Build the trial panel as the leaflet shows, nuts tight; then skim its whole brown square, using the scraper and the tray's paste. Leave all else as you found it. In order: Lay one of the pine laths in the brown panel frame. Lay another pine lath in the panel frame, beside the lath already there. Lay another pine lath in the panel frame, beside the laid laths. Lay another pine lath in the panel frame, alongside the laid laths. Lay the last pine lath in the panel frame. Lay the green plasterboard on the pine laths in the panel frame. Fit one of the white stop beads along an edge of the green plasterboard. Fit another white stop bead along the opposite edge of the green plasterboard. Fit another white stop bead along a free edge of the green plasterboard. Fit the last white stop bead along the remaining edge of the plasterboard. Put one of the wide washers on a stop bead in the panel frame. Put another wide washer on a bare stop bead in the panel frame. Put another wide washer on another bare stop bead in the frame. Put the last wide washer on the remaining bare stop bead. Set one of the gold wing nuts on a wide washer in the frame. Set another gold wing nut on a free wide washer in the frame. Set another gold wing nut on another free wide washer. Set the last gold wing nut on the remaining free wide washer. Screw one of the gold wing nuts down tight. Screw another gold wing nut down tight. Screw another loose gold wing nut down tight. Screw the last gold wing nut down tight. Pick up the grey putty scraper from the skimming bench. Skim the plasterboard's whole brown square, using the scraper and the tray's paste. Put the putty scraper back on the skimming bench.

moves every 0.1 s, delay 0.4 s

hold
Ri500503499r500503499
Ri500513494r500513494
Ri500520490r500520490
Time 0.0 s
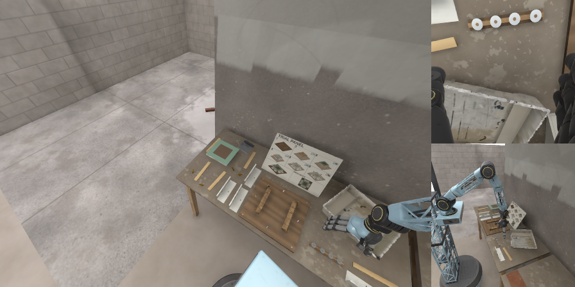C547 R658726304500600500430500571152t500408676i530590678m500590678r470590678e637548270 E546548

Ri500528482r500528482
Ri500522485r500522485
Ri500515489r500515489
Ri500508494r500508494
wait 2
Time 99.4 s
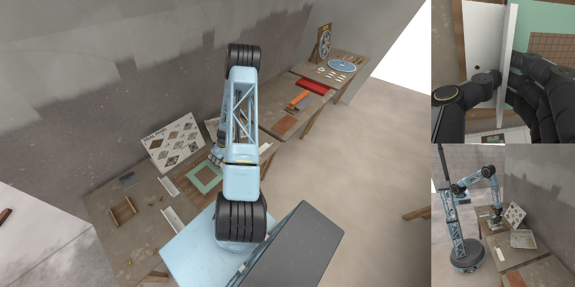C550 R498742412483598486432478430000t500488675i530510677m500508678r470507678e519561398 E457550

R500506502
R500503500499500501500
R502502498498500502500
R504502501496500504500
R504502503494500506500e527513502
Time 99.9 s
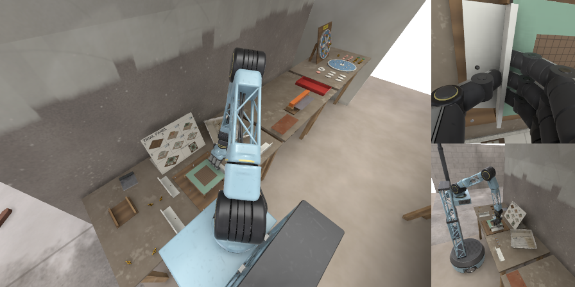C550 R497745413481597485432476430000t500487675i530510677m500508678r470507678e522565400 E457550

R504501504493500507500e535516502
R505501504493500508500
hold
hold
hold
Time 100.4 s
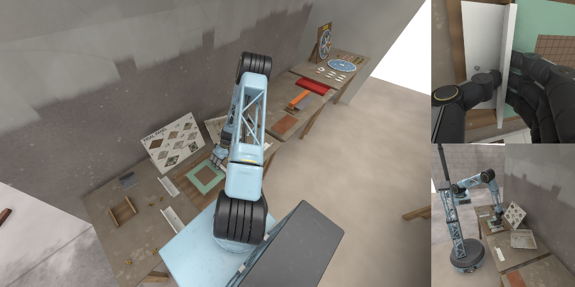C550 R499747414474594477435465433000t500488675i530510677m500508678r470507678e534571401 E457550

hold
Rt500513494i500494497m500494497r500492496
R500500500t500504498i500498499m500498499r500497499
Rt500499500i500501500m500501500r500501500
hold
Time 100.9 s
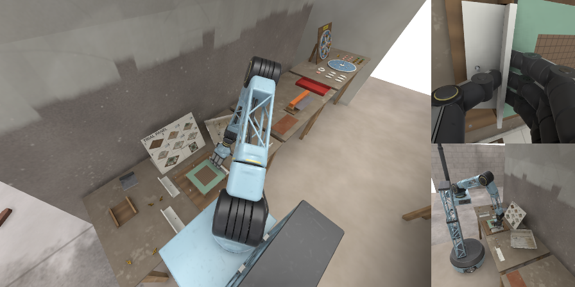C550 R499747414470592474437460434000t500488675i530510677m500508678r470507678e539574402 E457550

Rt500499500i500501500m500501500r500501500
Ri500501500m500501500r500501500
Rt500497500i500503500m500503500r500503500
Rt500493500i500507500m500508500r500508500
Rt500488500i500510500m500511500r500513500
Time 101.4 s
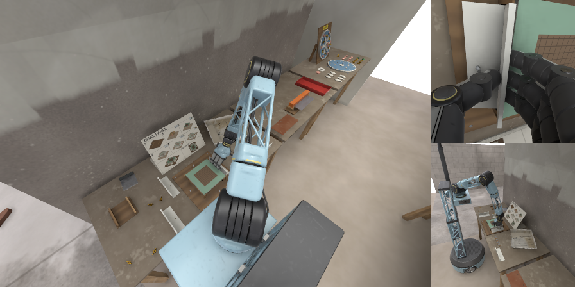C550 R499747414470592474437460434001t500485675i530511678m500510678r470509678e539574402 E457550

Rt500487500i500512500m500513500r500514500
Rt500488500i500512500m500512500r500513500
Rt500493500
Rt500497500
hold
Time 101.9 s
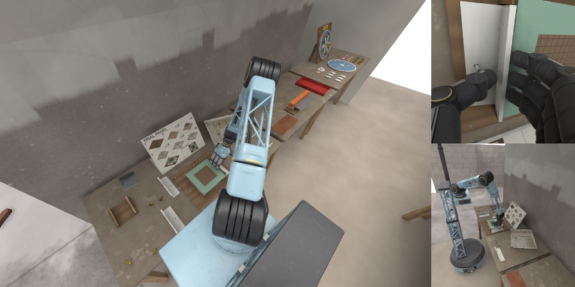C550 R499747414470592474437460434017t500478676i530519678m500518678r470518678e539574402 E457550

hold
hold
R493488497t500503500i500497500m500497500r500496500
R484477493t500505500i500496500m500495500r500495500
R467477485501500498500
R454487479502501497500t500502500i500500501m500499500r500499500
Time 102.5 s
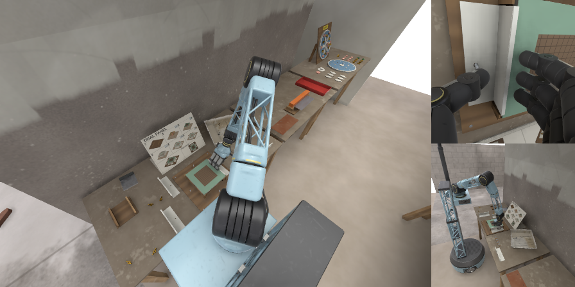C550 R499747414470592474437460434036t500469676i530529678m500528678r470528678e539574402 E457550

R445495476503501496500t500507498i500497499m500497499r500496499
R444498476503501496500t500501500i500498500m500499500r500499500e445489499
R445498476504501495500t500503500r500498500
R446499476504501495500t500498501m500501501r500501500
R448499476504501495500
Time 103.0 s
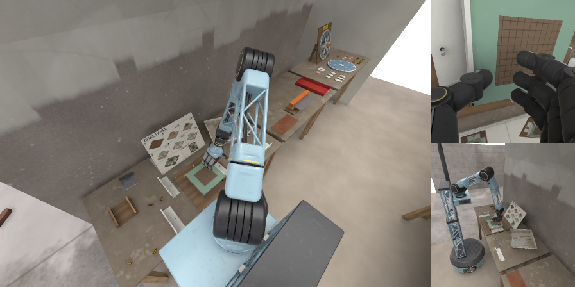C550 R482739406473593476434464434027t500474676i530526678m500524678r470524678e525564399 E457550

R450499478504501495500e442494489
R451499479504501495500e443495486
R453500479504501496500e442496483
R455500479504501496500e441496479
R456499480503501496500e442496475
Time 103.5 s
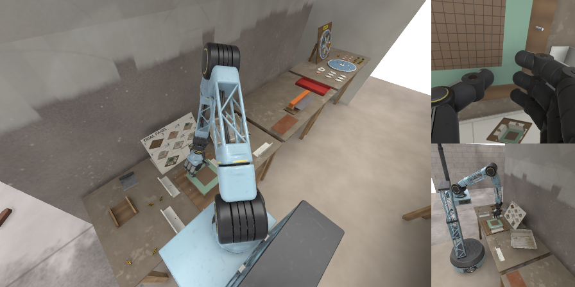C550 R457739395480597483431474433025t500475676i530524678m500524678r470523678e499560397 E457550

R455499481503501496500e442497471
R454499480503501496500e443498468
R452500479503500496500e445500466
R455502480502500497500
R462506483502501498500
